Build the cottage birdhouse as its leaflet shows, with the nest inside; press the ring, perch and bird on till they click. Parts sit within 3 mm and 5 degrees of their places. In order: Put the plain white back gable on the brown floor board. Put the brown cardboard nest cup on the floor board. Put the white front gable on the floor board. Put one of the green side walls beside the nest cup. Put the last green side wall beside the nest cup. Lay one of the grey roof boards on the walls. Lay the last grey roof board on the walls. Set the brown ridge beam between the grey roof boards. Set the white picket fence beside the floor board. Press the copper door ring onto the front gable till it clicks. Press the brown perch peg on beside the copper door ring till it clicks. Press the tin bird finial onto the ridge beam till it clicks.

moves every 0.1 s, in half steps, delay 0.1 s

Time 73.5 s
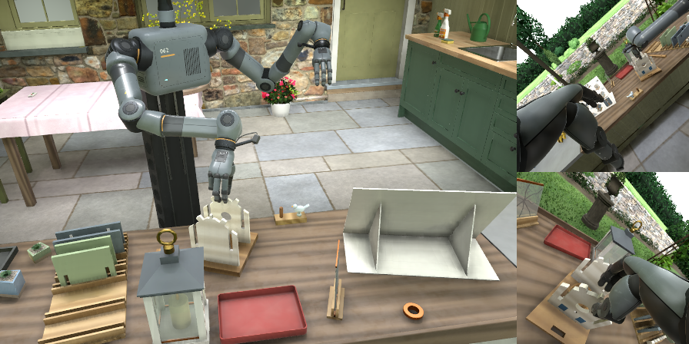C528 R470655511495600496477495403034t517522624i526572624m506572625r487540566e392612569 L557609642499598479503521598096t517513622i529394623m506393625r482393621e507624713

R461434479511494500500
R424468459520488501500
R397496448524484500500e416490479
R390508446523482495500e410490485
R392512447519482494500e414494492
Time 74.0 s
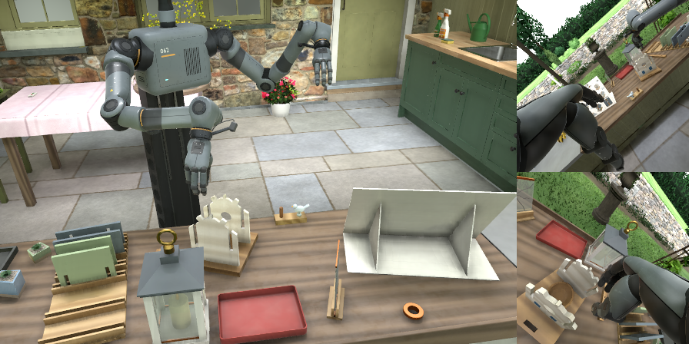C528 R453645502495599511487510401031t517523624i526571624m506570625r487540566e380608564 L557609642499598479503521598096t517513622i529394623m506393625r482393621e507624713

R393512449513482493500e418496499
R395512450510482493500e422494504
R394512453507484493500e425490507
R392514453502484493500
R392514453499484493500
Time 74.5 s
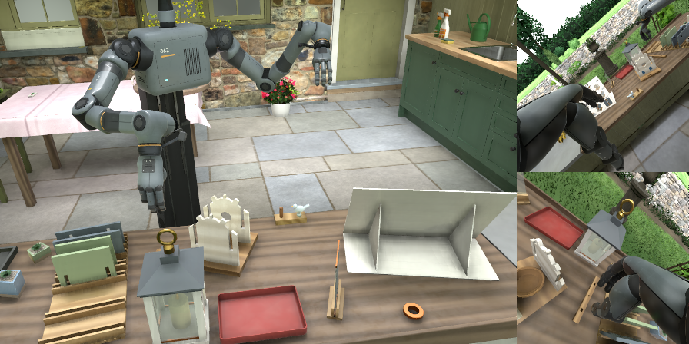C528 R427648489498598520503520402031t517523624i526571624m506570625r487540566e358606564 L557609642499598479503521598096t517513622i529394623m506393625r482393621e507624713

R393514454495486494500
R391514456492486494500
R393516457489486497500
R394516459486488499500
R397518462483488499500
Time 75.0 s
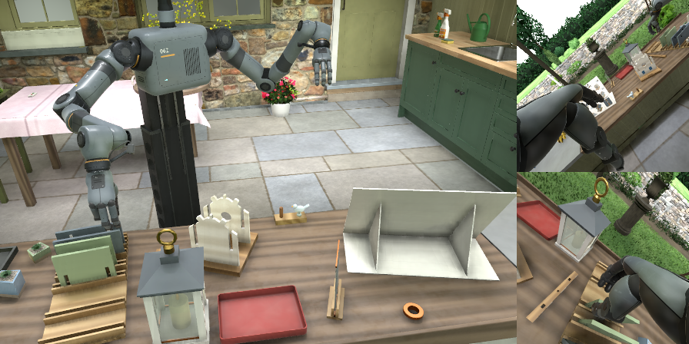C528 R395652475501599513520513403031t517523624i526571624m506570625r487540566e341604568 L557609642499598479503521598096t517513622i529394623m506393625r482393621e507624713

R405520465483490499500
R423522473486492502500
R448524482490494504500
R472520490
R492510497497500500500
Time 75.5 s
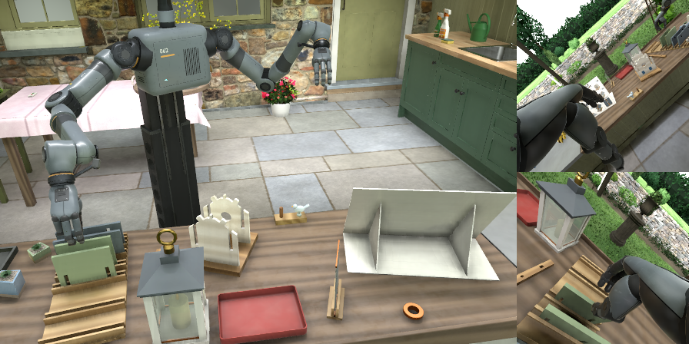C528 R374658467500600501528501404031t517523624i526571624m506570625r487540566e333603572 L557609642499598479503521598096t517513622i529394623m506393625r482393621e507624713

hold
hold
hold
hold
R500524497
R500546497
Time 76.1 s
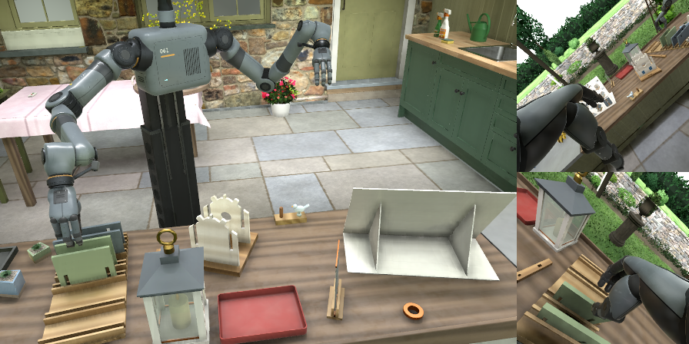C528 R374659466500600500527500404031t517523624i526571624m506570625r487540566e333604573 L557609642499598479503521598096t517513622i529394623m506393625r482393621e507624713

R500558497
R500556497
R500546500
R500534500
R500518500
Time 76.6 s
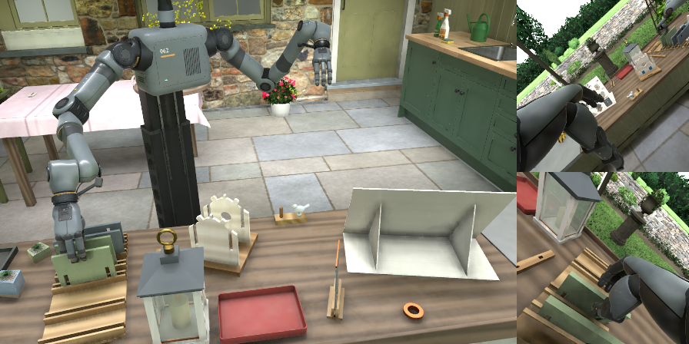C528 R374673466500600500527500404031t517523624i526571624m506570625r487540566e338609572 L557609641499598479503521598096t517513622i529394623m506393625r482393621e507624713

hold
R500500500500498500500
hold
hold
Rt500502500i500499500m500497500
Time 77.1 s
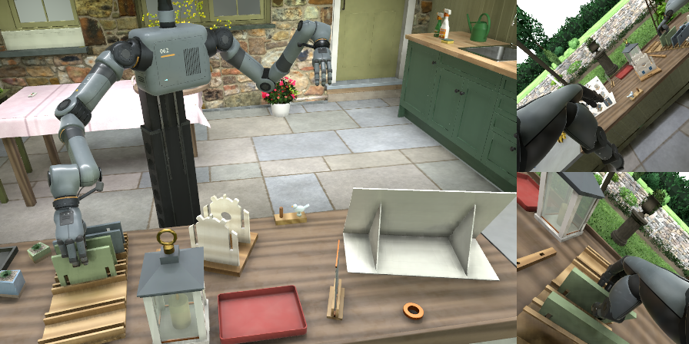C528 R374675466500600500528500404031t517523624i526571624m506570625r487540566e339610572 L557609642499598479503521598096t517513622i529394623m506393625r482393621e507624713

Rt500504500i500497500m500495500
Rt500504500i500497500m500495500
Rt500504500i500497500m500495500
Rt500504500i500497500m500495500
Rt500504500i500497500m500495500
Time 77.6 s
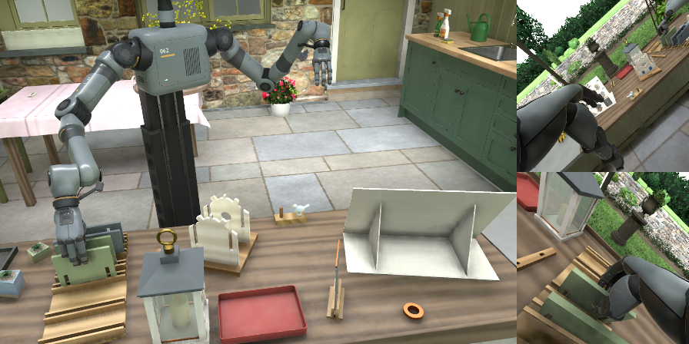C528 R374675466500600500528500404021t517528624i525567624m506564625r487540566e339610572 L557609642499598479503521598096t517513622i529394623m506393625r482393621e507624713

Rt500504500i500497500m500495500
Rt500504500i500497500m500495500
Rt500504500i500497500m500495500
Rt500504500i500496500m500495500
Rt500499500m500499500
